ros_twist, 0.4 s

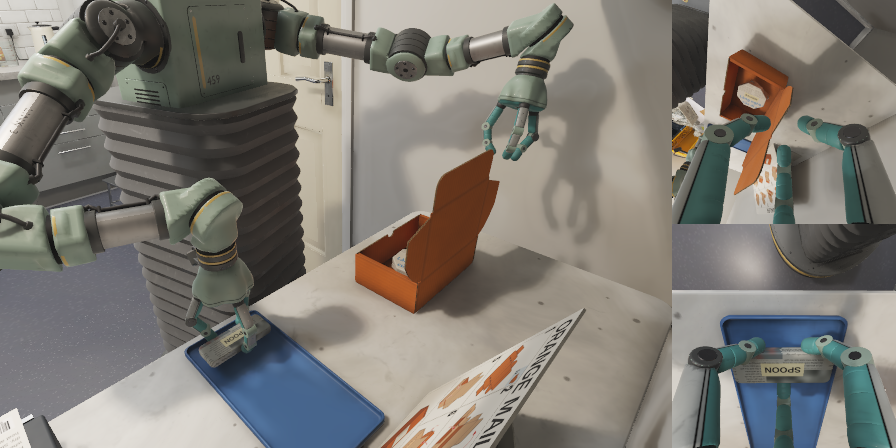R 316 -303 32, 0 0 -100, 72 69 0, 54, tips 0 -33 145, 27 15 145, -37 21 147. L 649 202 253, -9 -33 -94, 70 65 -29, 37, tips 0 26 146, 23 -13 147, -23 -13 147. Base. Camera 727 -672 538, -42 76 -49, 88 48 -1

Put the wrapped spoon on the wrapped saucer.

right_twist: {linear: {x: 0.083, y: 0.117, z: 0.118}, angular: {x: 0.00, y: 0.00, z: 0.00}}
right_gripper: {position: 0.038}
right_thumb: {thumb_x: 0.000, thumb_y: 0.002, thumb_z: 0.000}
right_index: {index_x: 0.002, index_y: -0.012, index_z: -0.002}
right_middle: {middle_x: 0.000, middle_y: 0.000, middle_z: 0.000}
left_twist: {linear: {x: -0.001, y: 0.000, z: 0.001}, angular: {x: 0.00, y: 0.00, z: 0.00}}
left_gripper: {position: 0.038}
left_thumb: {thumb_x: 0.000, thumb_y: 0.000, thumb_z: 0.000}
left_index: {index_x: 0.000, index_y: 0.000, index_z: 0.000}
left_middle: {middle_x: 0.000, middle_y: 0.000, middle_z: 0.000}
cmd_vel: {linear: {x: 0.000, y: 0.000}, angular: {z: 0.000}}
